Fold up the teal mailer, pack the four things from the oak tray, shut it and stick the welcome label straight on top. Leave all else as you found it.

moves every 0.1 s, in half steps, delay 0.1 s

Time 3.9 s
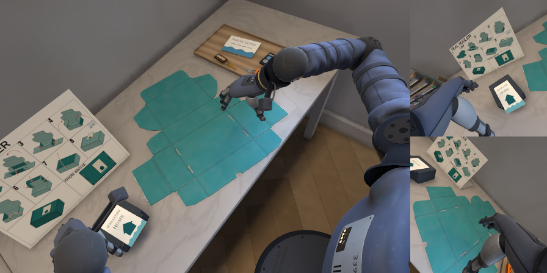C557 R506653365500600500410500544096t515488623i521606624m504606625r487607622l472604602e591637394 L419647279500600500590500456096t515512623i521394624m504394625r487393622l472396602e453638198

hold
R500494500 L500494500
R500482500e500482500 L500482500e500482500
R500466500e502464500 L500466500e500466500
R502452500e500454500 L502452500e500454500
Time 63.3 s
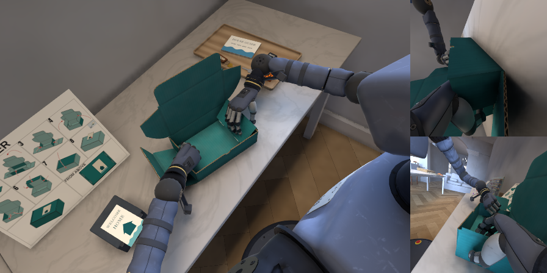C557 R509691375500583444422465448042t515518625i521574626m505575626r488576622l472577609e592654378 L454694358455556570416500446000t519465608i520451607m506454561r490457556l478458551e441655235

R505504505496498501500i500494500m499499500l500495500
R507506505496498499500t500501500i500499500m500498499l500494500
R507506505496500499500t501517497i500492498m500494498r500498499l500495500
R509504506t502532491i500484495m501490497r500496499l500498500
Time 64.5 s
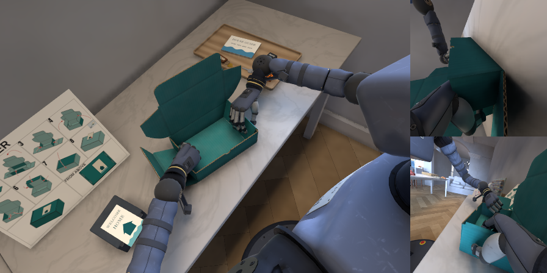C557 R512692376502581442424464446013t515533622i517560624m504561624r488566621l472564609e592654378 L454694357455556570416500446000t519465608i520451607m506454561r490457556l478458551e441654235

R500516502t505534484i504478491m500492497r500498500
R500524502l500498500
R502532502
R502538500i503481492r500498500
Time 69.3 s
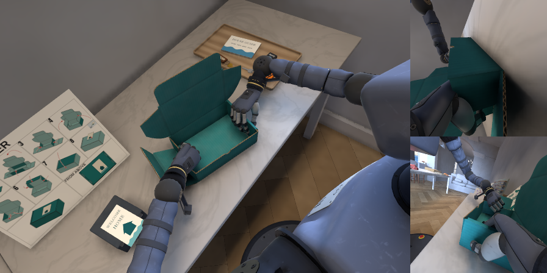C557 R512695377500585447427463442004t521537622i521557625m504555623r488552621l471561609e591654378 L454694357455556570416500446000t519464608i520451607m506454562r490457556l478458551e441655236

R507532496t495504500i500496499
R508524498t495504499
R506514499t496504499i500497499m500501500r500501500
R504506501t496504499
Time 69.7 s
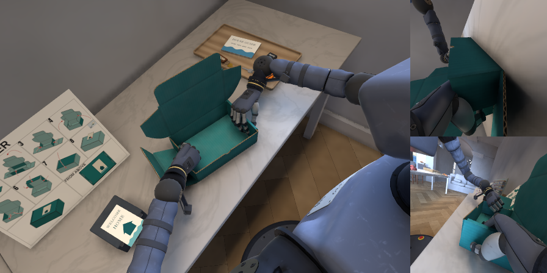C557 R512694377500584446426464444007t519534624i521556625m504556624r488553621l472561609e592654378 L454694357455556570416500446000t519464608i520451607m506454562r490457556l478458551e441655236

R503500504l501500500
R501500504i500498499
Rt500506498r500501500
hold
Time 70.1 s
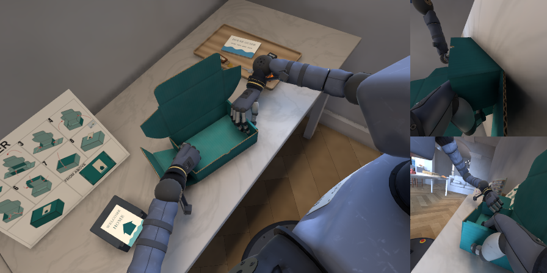C557 R512693376502582443424464446009t516532624i521556625m504557624r488553621l472561609e592654378 L454694357455556570416500446000t519464608i520451607m506454562r490457556l478458551e441655235

Rl499500500
Rt502510497i499496499m500499500
Rt503522492i499490496m500496498r500499500l499499500
Rt505535484i499483493m500492497r500497499l500497500
Rt506539479i499481491m500492496l501497499
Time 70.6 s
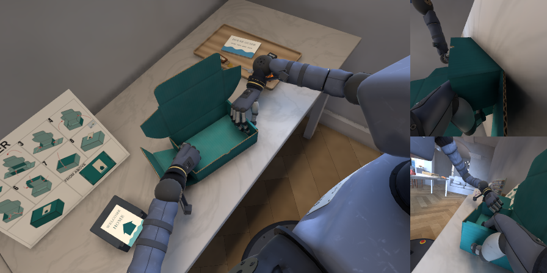C557 R512693376502582442424464446006t517534624i521555624m504555623r488554621l471562609e592654378 L454694357455556570416500446000t519464608i520451607m506454562r490457556l478458551e441655235

R501506504i499480491r501497499l501496499
R503512504t505538479i498479490m500494497
R505520503m501493497l500499500
R505528503l501499500
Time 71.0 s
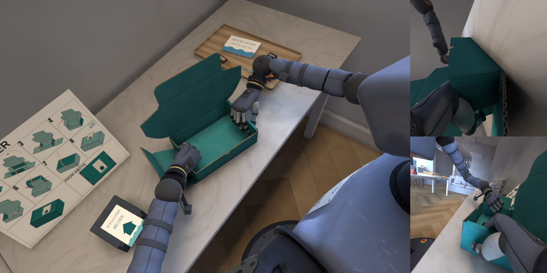C557 R512693376502582443425464445003t517536623i519555625m504553623r488551620l471559609e591654378 L454694357455556570416500446000t519464608i520451607m506454562r490457556l478458551e441655235

R506534501t505537480
R508542500t502536480l502498500
R510548500
R510548498
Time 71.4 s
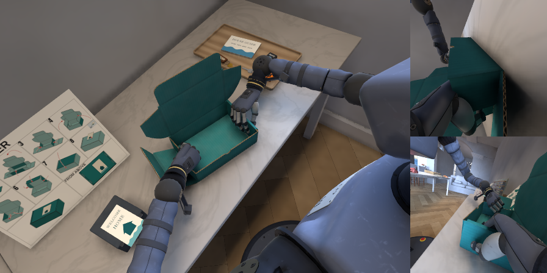C557 R512694377501583444426463443003t519537623i520555625m505553623r489551620l471559609e591654378 L454694357455556570416500446000t519464608i520451607m506454562r490457556l478458551e441655236

hold
hold
R510550498t500529486i499482492m500495497
R512554498t498521492i500486495m499497499r499500500l501499500
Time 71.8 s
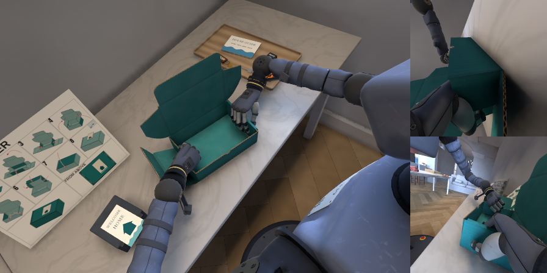C557 R512694377501584445427463443002t520537622i520556625m505554623r489552620l472559609e591654378 L454694357455556570416500446000t519464608i520451607m506454562r490457556l478458551e441655236

Rt497515495i501490497m499499500r499501500
Rt496511497i503492497r499501501l501500500
R511552496t495509498i500492498m500499500
Rt495507499i500493498m501500500r500501501
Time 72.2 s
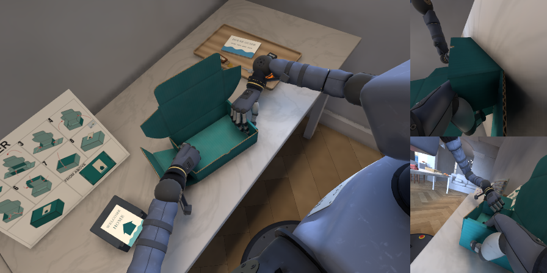C557 R512695377500585447427464442003t521537623i521556625m504554624r487553621l471559609e591654378 L454694357455556570416500446000t519464608i520451607m506454562r490457556l478458551e441655236

R511542496t495506498i500494498m500501500
R510532498t495506498i500495498r500499500e503508493
R508524498t495506498
R506514499t495505499i500496499
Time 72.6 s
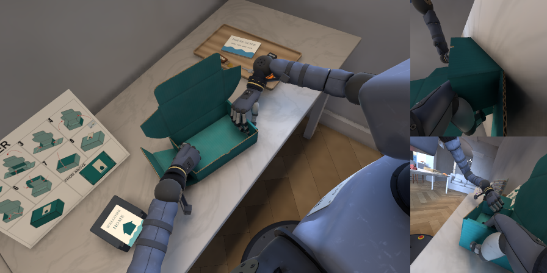C557 R512694377500584446426464443006t520535624i521556625m504555624r487553621l471560609e592654378 L454694357455556570416500446000t519464608i520451607m506454562r490457556l478458551e441655236

R504506501
R502500502
R501500504t498506499i500497499l501500500
R501502504t500507498 Lt503476483
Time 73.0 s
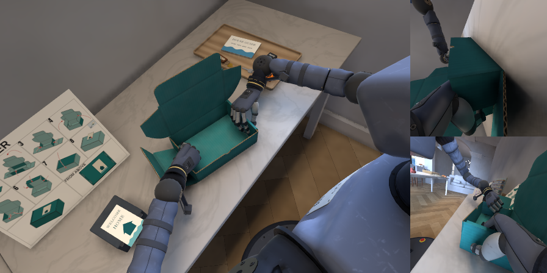C557 R512693376502582443424464445008t517532625i521555626m504555624r487552621l472560609e592654378 L454694357455556570416500446000t519464608i520451607m506454562r490457556l478458551e441655235

hold
Rt501508498
Rt502512496i499496498l499500500
Rt503524491i499490496m500497499r501498499l499499500
Rt505537482i499482492m501493497r501496498
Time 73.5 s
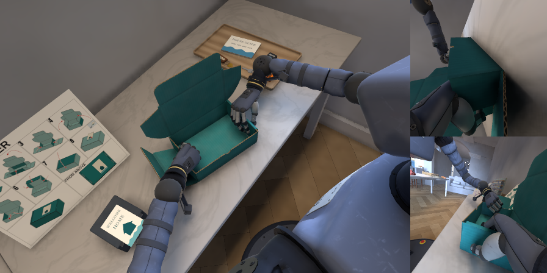C557 R512693376502582442424463446008t516532625i521555625m504555624r487552621l472560609e592654378 L454694357455556570416500446000t519464608i520451607m506454562r490457556l478458551e441655235

Rt506541478i499480490m501492496l501497500
Ri497479490m500493497
R505512503l500497499
R505520503l500497499
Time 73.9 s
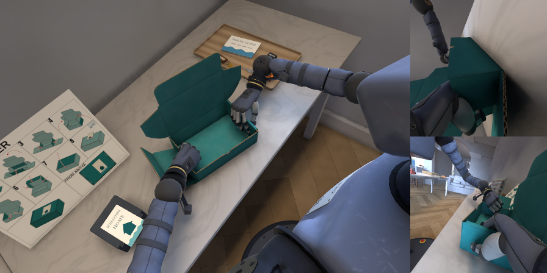C557 R512693376502582443424464445004t518535624i522554625m504552623r488550620l471559609e592654378 L454694357455556570416500446000t519464608i520451607m506454562r490457556l478458551e441655235

R505528503
R506534501
R508542500t503538479i499478489m501493496l502498500
R510548500
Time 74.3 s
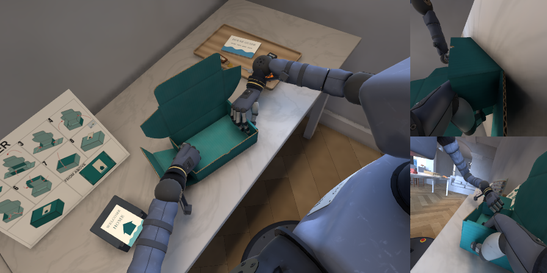C557 R512694376501583444426463444003t519536623i520555625m503552623r488550620l470557609e591654378 L454694357455556570416500446000t519464608i520451607m506454562r490457556l478458551e441655236

R510548498
hold
hold
hold
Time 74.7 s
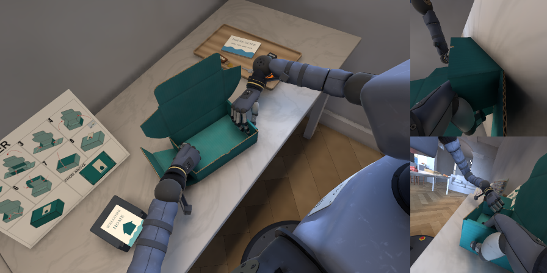C557 R512694377501584445426463443002t520537623i521555625m503552623r488550620l471557609e591654378 L454694357455556570416500446000t519464608i520451607m506454562r490457556l478458551e441655236

R498522502504514491500t500520492i499488495m501496498r500499500l501499500
R489502506523518491500t500499500i500499500m500499500r500499500l500501500
R483504508530518498500t499498500i500501500m500501500r500501500l500502500
R482510510533516503500t498497500i500503500m500502499r500502499l499503500
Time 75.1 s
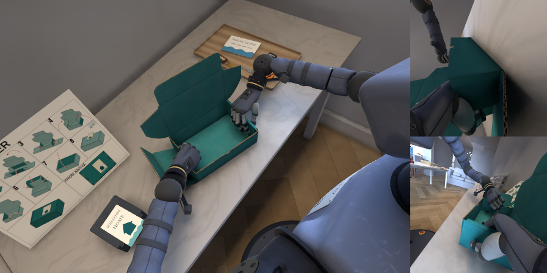C557 R512694377502589454423472443004t522536623i521556626m504554624r488552621l471556609e595653378 L454694357455556570416500446000t519464608i520451607m506454562r490457556l478458551e441655235

R486518509533512503500l500503500
R488520509531508504500t493499501i500495500m500498502r500501500l502495500e523494503
R491514506521506502500t494499501i500495500m500499502r500501501l502495500
Ri499494499m500497501r500501501l501495500
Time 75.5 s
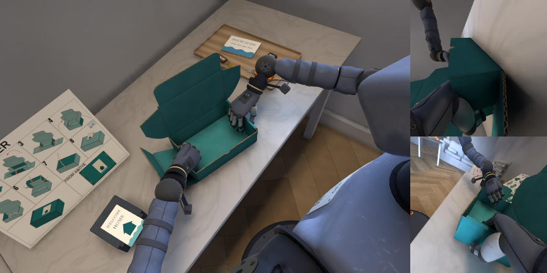C557 R509697380497597477419485444011t520531624i522557626m504555624r488555621l471559609e601653379 L454694357455556570416500446000t519464608i520451607m506454562r490457556l478458551e441655235

Rt500509498i499496498m501499499r500499500l500496500
Rt503525491i499489495m501495497r500497499
Rt505538482i499483491m501492495r501495498
Rt505540479i498481490m500491495r501495498l501497499
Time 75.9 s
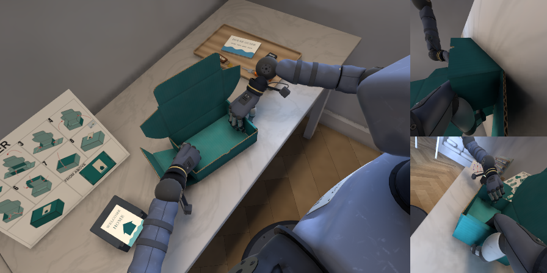C557 R508698380497598481418487445006t516532624i521552625m504553624r488554621l472553609e601652379 L454694357455556570416500446000t519464608i520451607m506454562r490457556l478458551e441655235

Ri499480490m500491495
Rl501496499
R498502502t506538480
hold
R500500502
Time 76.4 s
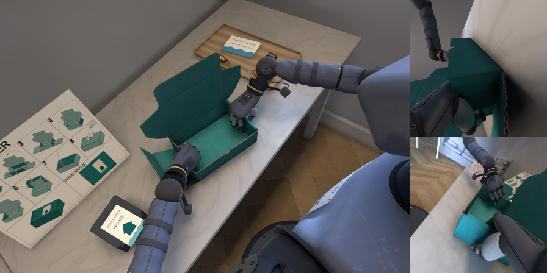C557 R508698380497598481418486444003t516534624i520552625m503552624r488553621l471553610e601652379 L454694357455556570416500446000t519464608i520451607m506454562r490457556l478458551e441655235

R501500504
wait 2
Rt503521493i500490496m501495498r500498499l501498499
Rt499500500i500499500m500499500r500499500l499500500
R502496500484500499500t500499500i500501500m500501500r500502500l500502500
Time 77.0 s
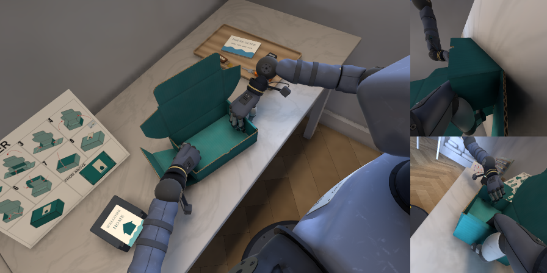C557 R509698380497598481418486444004t517534624i521552625m503553624r488553621l472553610e601652379 L454694357455556570416500446000t519464608i520451607m506454562r490457556l478458551e441655235

R509482494457494499500t500499499m500501499
R512476491443490500500t500510498i500497499m501499500r500501500l501498499
R511480492447488499500t500517497i500493498m501497500
R507490494463490500500t501522494i500490496m501496499r500499500
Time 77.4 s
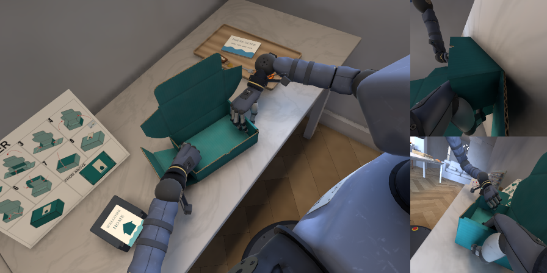C557 R511694378499588453421470446007t515532624i521554625m504553624r488555621l472554609e597653379 L455694358455556570416500446000t519464608i520451607m506454562r490457556l478458551e441655235

R505502495478496501500t504523493l500499500
R504512497487500499500t506523492l499500500
R504518499t507523492r500499500
R505526497
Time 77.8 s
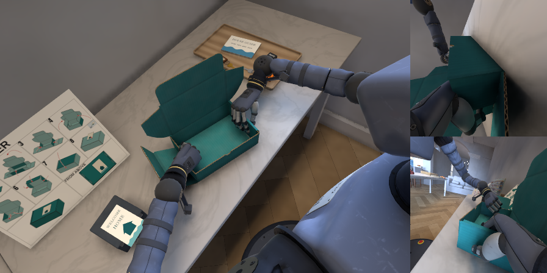C557 R512693377500582443424463447006t513532625i522554625m504552624r488554621l472553609e592654378 L455694357455556570416500446000t519464608i520451607m506454562r490457556l478458551e441655235

R505532497t507523493i498489496l499500500
R507536496t503522493i498490496r500499500l501499500
R507536494
R507538494
